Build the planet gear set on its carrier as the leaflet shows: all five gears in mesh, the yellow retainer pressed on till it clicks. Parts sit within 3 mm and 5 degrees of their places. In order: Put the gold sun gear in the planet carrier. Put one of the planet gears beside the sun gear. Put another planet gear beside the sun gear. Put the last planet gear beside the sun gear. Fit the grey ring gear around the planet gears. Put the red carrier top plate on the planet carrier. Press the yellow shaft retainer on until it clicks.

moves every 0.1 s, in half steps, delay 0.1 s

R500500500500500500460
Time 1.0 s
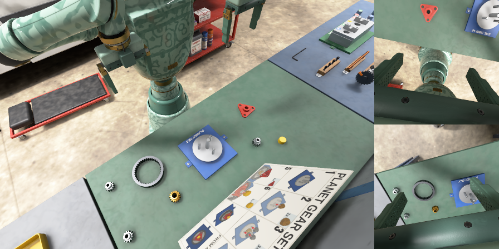C557 R456597350499600500580500560110e387563350 L538582387500600500419500441110e565541453

R513510498500504500460 L509506511
R531526493500508500460 L524518524
R548538489500516500476 L544534540
R560548487500528500500 L560544552
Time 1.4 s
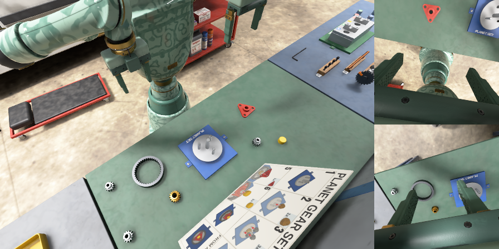C557 R460601349499600500583500556053e390564349 L541585390500600500419500441110e568542456

R566554484500534500500 L568550559
R566554484499536499500 L569550561
R564554483499538499500 L566550561
R564554483499538499500 L566550561
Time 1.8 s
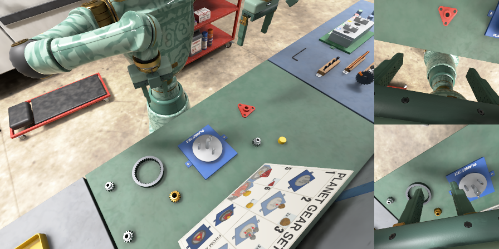C557 R476614345499600500595501531046e405570344 L558597404500600499419499441110e581552473

R566554484499536499500 L568552562
R566554484499536499500 L568552562
R566554481500538497500 L564548558501500499500
R566554481500538497500 L558544553
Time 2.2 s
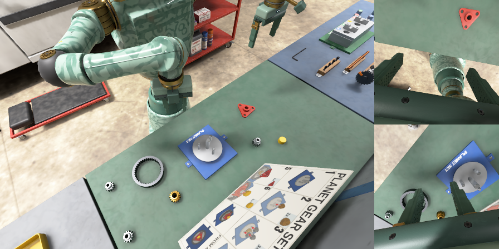C557 R490626342499600501600501504046e418577343 L572609417500600499419499441110e587562488

R563554482499534499500 L547534543
R560552485499532499500 L534524531
R553544486497524497500 L519514518
R539532490499514499500 L506504508
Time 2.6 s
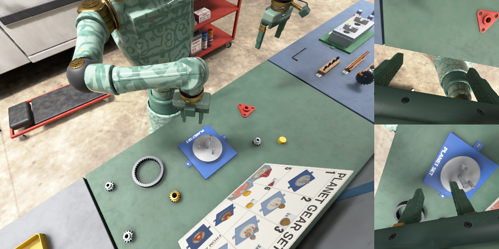C557 R502636339499600501598501483046e428583344 L580614423500600499419499441110e588566495

R522518493
R508506497
hold
hold
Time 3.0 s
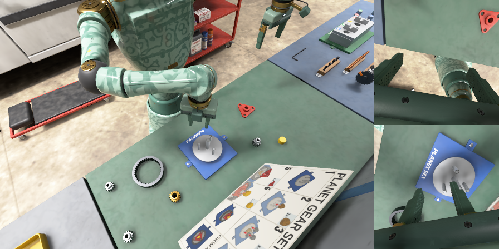C557 R506639338499600500598501479046e434585345 L580614424500600500419500441110e588567496

hold
hold
R499498501
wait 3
B501499500
B504496499
B507492498
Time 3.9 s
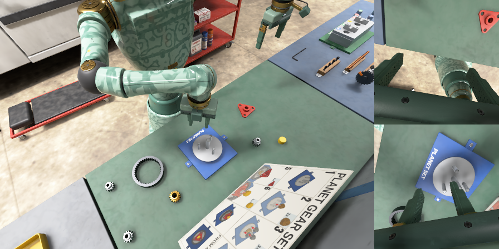C557 R506639338500600500598500479046e434585345 L580614424500600500419500441110e588567495

B510488497
B514484496
B517480496
B520477496
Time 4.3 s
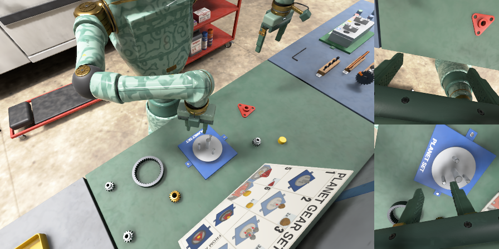C557 R503639331500600500598500478046e431585338 L578614416500600500419500442110e587567488

B522475495
B523473494
B524472494
B524471494
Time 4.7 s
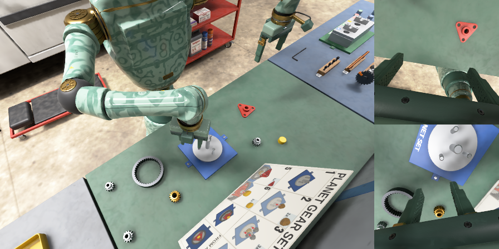C557 R498639316500600500597500477046e426585325 L575614401500600500418500443110e584567472

B524471493
B524472493
B523474494
B521476495
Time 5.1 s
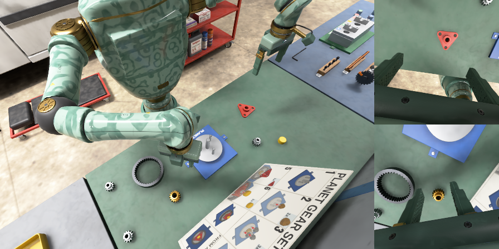C557 R490639298500600500597500475046e418585307 L569614380500600500417500445110e580567450

B519478496
B516481496
B513485496
B510489497
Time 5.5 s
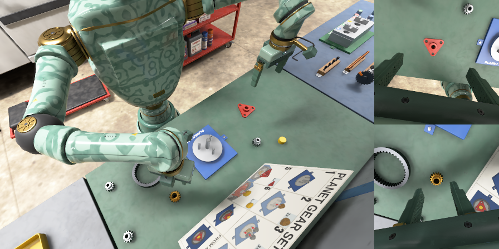C557 R486639287500600500596500474046e415585299 L565614369500600500416500446110e577567440

B506493499
hold
hold
hold
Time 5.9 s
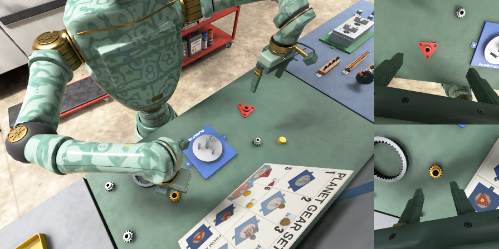C557 R484639283500600500596500473046e413585294 L564614364500600500416500446110e576567435

L500500500
hold
hold
hold
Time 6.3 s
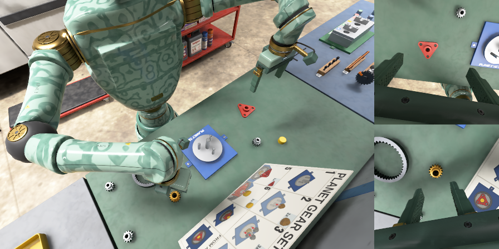C557 R484639283500600500596500473046e413585294 L564615364500600500416500446110e576567435

R497518500500508500500
R494540500500516500500
R493554499500522500500
R494556500499524499500
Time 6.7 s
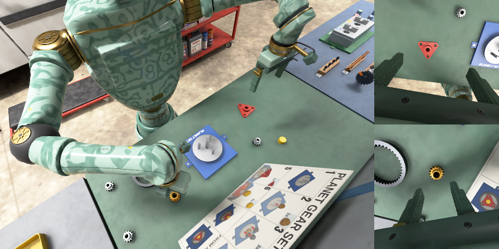C557 R484645283500600500594501466046e413588295 L564615364500600500416500446110e576567436

R494548500499518499500
R496532502500512500500
R497516500
hold
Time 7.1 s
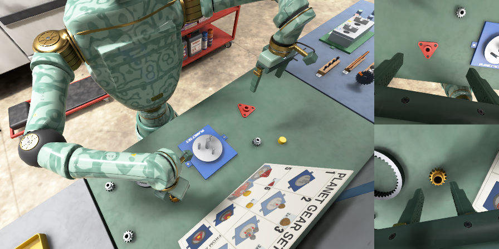C557 R483654283500600500589500454046e412594295 L564614364500600500416500446110e576567436

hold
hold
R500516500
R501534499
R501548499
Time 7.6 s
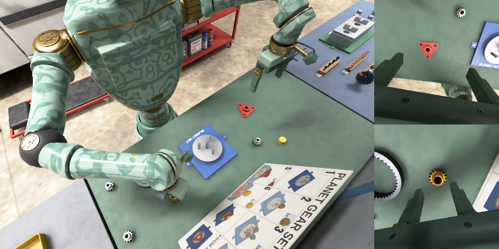C557 R483655283500600500589500455046e412595295 L564614364500600500416500446110e576567436

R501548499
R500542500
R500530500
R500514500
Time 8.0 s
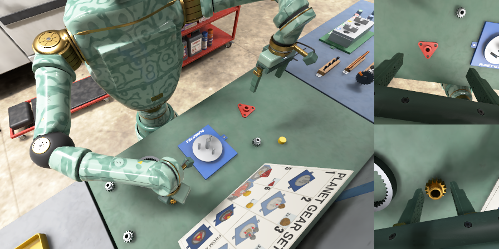C557 R483666282500600500589501455046e413601297 L564614364500600500416500446110e576567436

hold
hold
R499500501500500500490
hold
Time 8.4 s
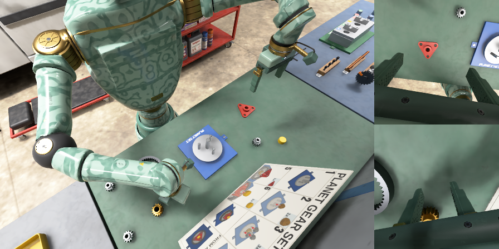C557 R483667282500600500589500455046e413601297 L564614364500600500416500446110e576567436

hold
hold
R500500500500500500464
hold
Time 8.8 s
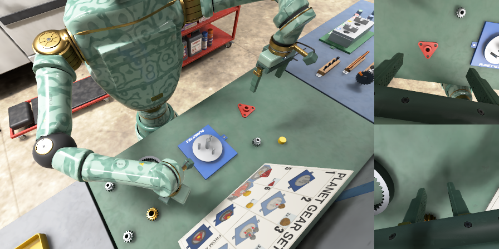C557 R483667282500600500589500455022e413602297 L564614364500600500416500446110e576567436

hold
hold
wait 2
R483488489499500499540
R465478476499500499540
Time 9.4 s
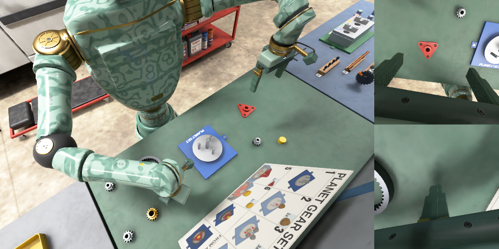C557 R483667282500600500589500455000e412601297 L564615364500600500416500446110e576567436

R450466463500500500538e454484491
R440460456
R440460456
R446466461
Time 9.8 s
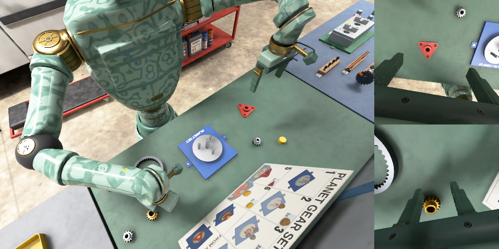C557 R474661275500600500589500455047e404598295 L564614364500600500416500446110e576567436

R460472469
R474482481
R487490491
R494496497
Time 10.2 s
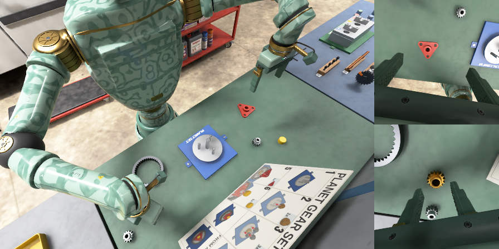C557 R465655268500600500589500455047e397594294 L564614364500600500416500446110e576567436

hold
hold
R501516501
R501534501
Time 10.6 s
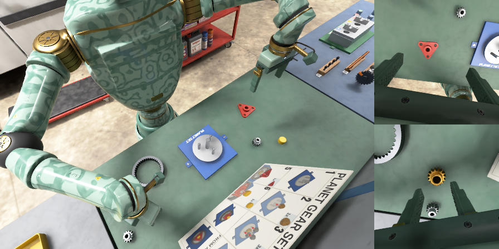C557 R464655268500600500589500455047e397594294 L564614364500600500416500446110e576567436

R500544503
R500544503
R501538501
R500528500
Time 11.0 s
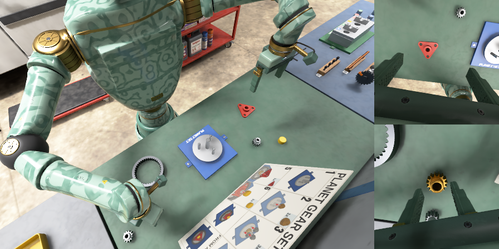C557 R464664268500600500589500455047e398598295 L564614364500600500416500446110e576567436

R500512500
hold
hold
R499500501500500500490
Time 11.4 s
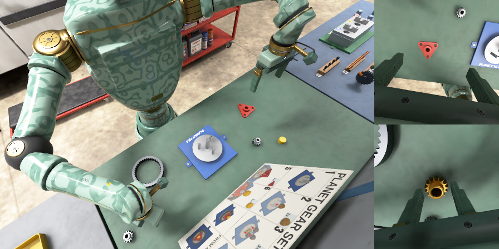C557 R465667268500600500589500455047e399600295 L564614364500600500416500446110e576567436

hold
hold
hold
R500500500500500500463
